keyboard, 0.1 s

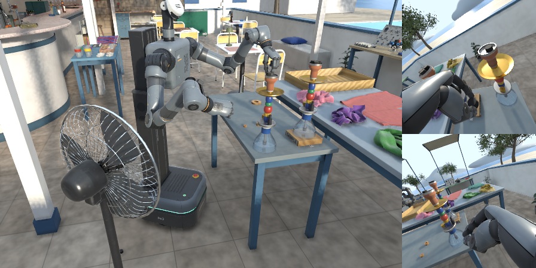R 110 482 1184, 24 57 78, 95 1 -30, 0, tips 16 40 123, 24 51 125, 6 44 68, -13 41 61. L 374 405 1551, -7 100 -5, -64 -1 77, 8, tips 16 -29 124, 25 -63 125, 6 -45 64, -13 -42 57. Base. Camera 1492, -1 45 89, 100 1 0

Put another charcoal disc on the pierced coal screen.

L> d3 r12 s21 e2 x8
